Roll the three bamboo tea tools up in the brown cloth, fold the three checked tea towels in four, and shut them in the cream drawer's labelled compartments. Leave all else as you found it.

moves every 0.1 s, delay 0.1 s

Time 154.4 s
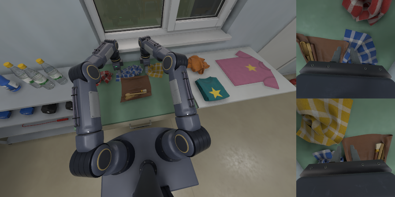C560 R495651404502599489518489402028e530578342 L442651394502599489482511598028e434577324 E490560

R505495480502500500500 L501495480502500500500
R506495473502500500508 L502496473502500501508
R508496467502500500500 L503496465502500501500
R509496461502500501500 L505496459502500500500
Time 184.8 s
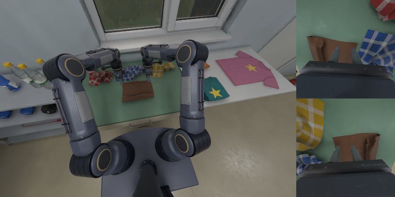C560 R499653384502600490518490402034e541560334 L447653377502600490482510598034e429560314 E490560

R499499508507500501500 L499499507507500501500
R499499506505500500500 L499499505505500500500
R499499503503500500500
hold
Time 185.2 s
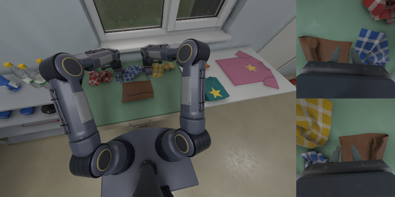C560 R498653388501600499518499402034e541558333 L447653380500600500482500598034e429558312 E490560

hold
R501503500 L501503500
R501507500 L502507501
R500511501 L503511503
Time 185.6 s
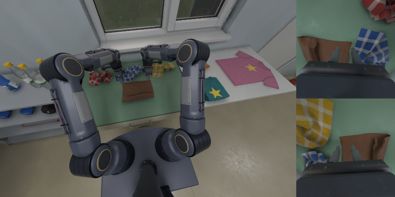C560 R499654389500600500518500402034e541558333 L447654380501600500482501598034e429559312 E490560

R499512502500500500496 L504512504501500501495
R500514503 L504514504
R500514503 L504514504500500500500
R500513502 L503513503
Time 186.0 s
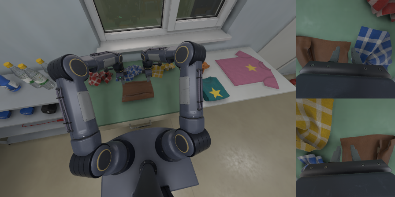C560 R498660390500600500518500402030e540562335 L448660382500600500482500598034e431562315 E490560

R500512502 L503512502
R500509500 L502509501
R500506499 L500507500
R500505499 L500505499
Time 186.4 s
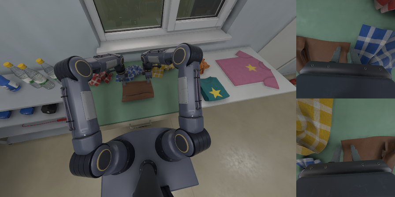C560 R498665391500600500518500402030e539565337 L449665383500600500482500598029e432566318 E490560

R500504499 L500504499
R500503499 L500503499
R500502499500500500494 L500501499500500500495
R500501498 L500501498
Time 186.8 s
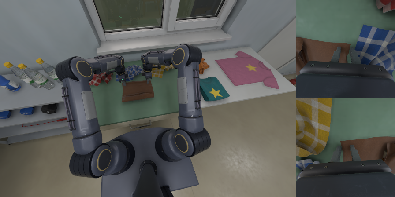C560 R498666391500600500518500402030e538566337 L449666383500600500482500598029e432567319 E490560

R500501497500500500493 L501501497500500500493
R500501496 L501501496
R501501496500500500493 L501501496501500500493
R501501496 L501501496
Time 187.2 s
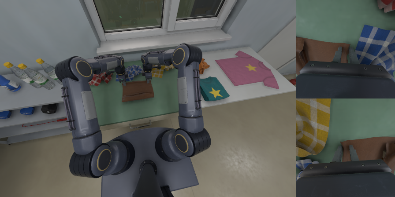C560 R498666390500600500518500402017e538565337 L449666383500600500482500598016e432567318 E490560

R501501496500500500494 L500501496500500500494
R501501496 L500501496
R501501496500500500497 L500501496500500500497
R501501495 L501501496
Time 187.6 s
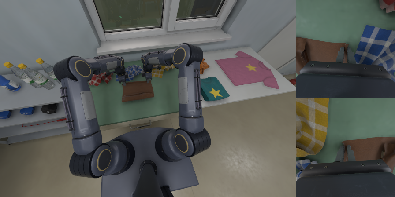C560 R498666389500600500518500402006e539565337 L450666382500600500482500598004e432566318 E490560

L501501496
R500501497
hold
hold
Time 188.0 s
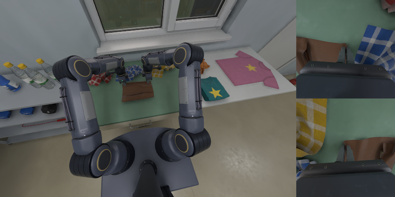C560 R499666388500600500518500402006e539564337 L450666381500600500482500598004e432565317 E490560

R500502498500500500497 L500501498500500500497
hold
hold
R501502499 L500501499500500500504
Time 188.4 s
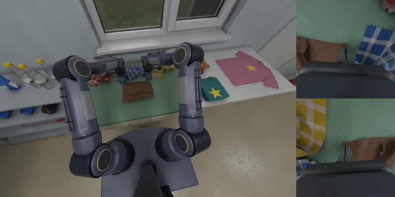C560 R498666388500600500518500402002e539564337 L450666381500600500482500598004e432565317 E490560

R501501499
R501501499500500500497 L500501499500500500504
hold
hold
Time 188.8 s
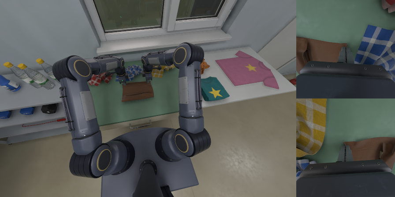C560 R499666388500600500518500402002e539564337 L450666381500600500482500598002e432565317 E490560

R501501499500500500504
hold
hold
hold
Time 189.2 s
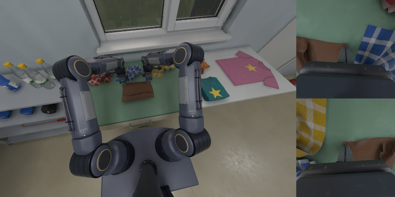C560 R499666388500600500519500402002e539564337 L450666381500600500482500598002e432565317 E490560

hold
hold
R501497498 L500496497
R501492496501500500500 L500490496501500500500
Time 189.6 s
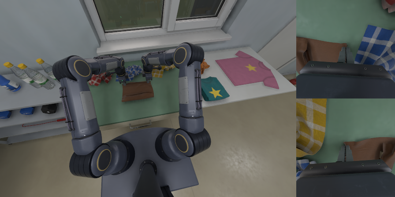C560 R499666388500600500519500402002e539564336 L450666380500600500482500598002e432565317 E490560

R501485495502500500500 L500483496502500500500
R501480495502500500500 L500479495e503486491
R501479494502500500500 L501478493502500501500e503485490
R501478494502500501500 L501477493e500485488
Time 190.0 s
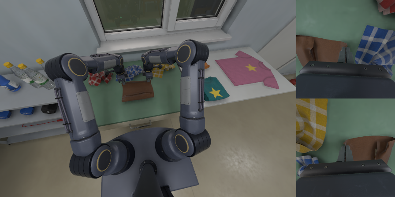C560 R499660386500600502518502402002e541560333 L450659379500600502482498598002e432560314 E490560

R502479493502500501500 L501478492502500500500
R502481492502500500500 L501480492502500500500
R502483491502500500500 L501482491502500501500
R502484491502500500500 L501482490502500501500
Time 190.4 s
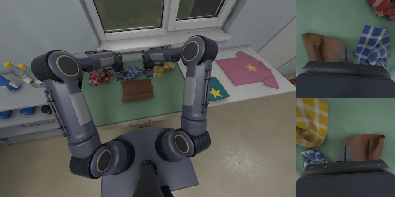C560 R500651383499600505518506402002e543553328 L451650376499600505482495598002e431553308 E490560

R502485489502500500500 L502483488503500500500
R502485487503500500500 L502484486503500500500
R503486486503500501500 L503486485503500501500
R503487486503500501500 L503487484503500501500
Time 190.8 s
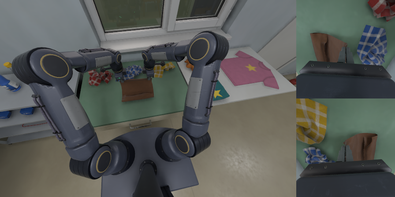C560 R501645379499600509518509402002e546547323 L452643371499600509482491598002e431547301 E490560

R503488485503500500500 L502488484503500501500
R503490484503500500500 L502489483503500501500
R503492483503500501500 L503491481503500501500
R504493481504500501500 L504492479503500500500
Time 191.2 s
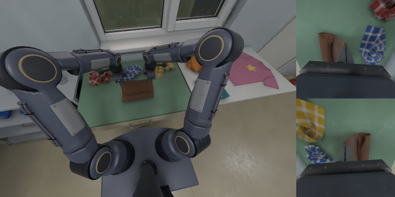C560 R502641372497599514518514403002e549542316 L453639364497599514482486597002e430541293 E490560

R504493478504500500500 L504493477504500500500
R504494476504500500500 L504494476504500501500
R504495477504500501500 L504494475504500501500
R504495479504500501500 L504495477504500501500
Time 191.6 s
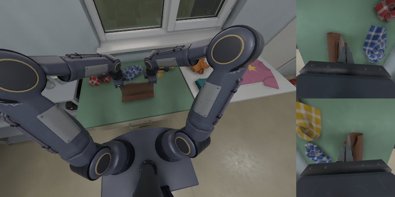C560 R503638363496598520518520404002e552537308 L455636354496598520482480596002e430536284 E490560

R503496483503500500500 L503496482503500501500
R502497488502500500500 L502497487
R501499493 L501498493501500500500
R501499497 L500499497
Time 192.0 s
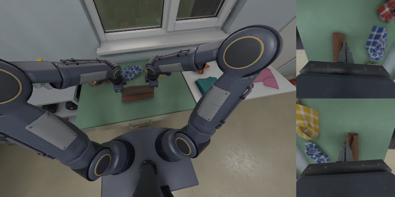C560 R505637357496597524518524405002e555534301 L456635347496597523482476596002e429533277 E490560

hold
hold
hold
hold
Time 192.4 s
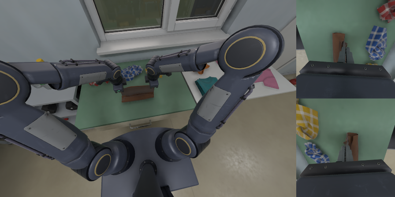C560 R505637357496597524518524405002e555534301 L456635347496597524483476595002e429532276 E490560

R501501496501500500500 L501501495
R502502491502500500500 L502502491502500500500
R502503487503500500500 L502503487503500501500
R503504484504500501500 L502504484504500501500
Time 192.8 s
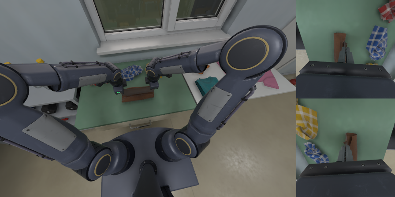C560 R505637354495597525518526405002e555533300 L456635345496597525483474595002e429532275 E490560

R503505483504500501500 L503505482504500501500
R503505483504500501500 L503505481504500501500
R503505483504500500500 L503506482504500501500
R503506485504500500500 L503507484504500500500
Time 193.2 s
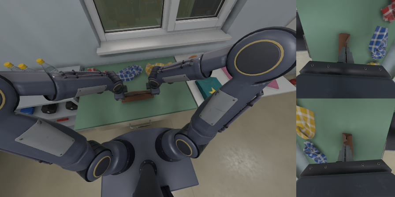C560 R506640348494595531518532407002e556531295 L457638338494595531483468593002e430530270 E490560

R503507487504500501500 L502507486503500500500
R502507489503500501500 L502508488503500501500
R502508489503500500500 L502509489504500501500
R502510489503500500500 L502510489504500501500
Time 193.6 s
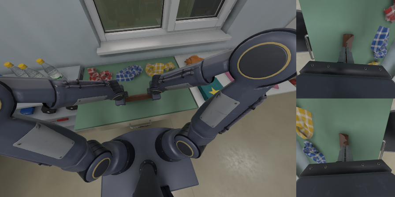C560 R507643343493593536517537409002e556530293 L459642332493593536483463592002e431529268 E490560

R502510490504500501500 L501511489503500501500
R502510492504501501500 L501511490503499501500
R501510493504501500500 L501511492504499501500
R501510494503500500500e483499500 L501511493504500501500
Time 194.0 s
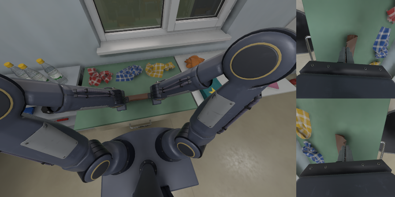C560 R508647339493591541516542411002e552530292 L459646328492591541483458589002e435529269 E490560

R501510495503500501500 L501511494503500500500
R501509495503500501500 L501510494503500500500e519500506
R502510495503500500500 L500511495e520501508
R501510496 L500511496502500501500e517503510
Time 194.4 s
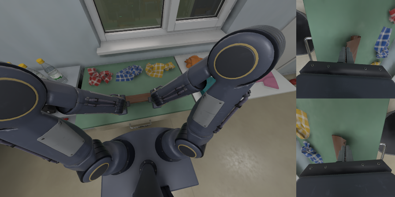C560 R508652337492589545516546413002e545530293 L460651326492589545484454587002e443529271 E490560

R501510496502500500500 L500511496503500501500e512505512
R501510497503500500500 L501510496e509505514
R501509498 L500510497502500500500e506506516
R500508498502500501500 L500510498502499500500
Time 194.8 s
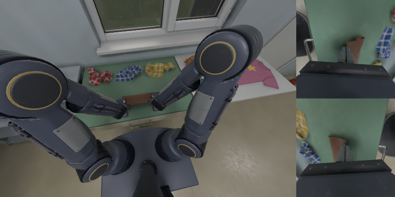C560 R509657336492587548517549414002e540532298 L460656325491587548485451586002e449531276 E490560

R500508499502500501500 L500509499502499500500
R500509500502500501500 L500509500502500500500
R500508501502500500500e490508513 L500508501502500500500
R500508501502500500500e489508512 L500508501502500501500
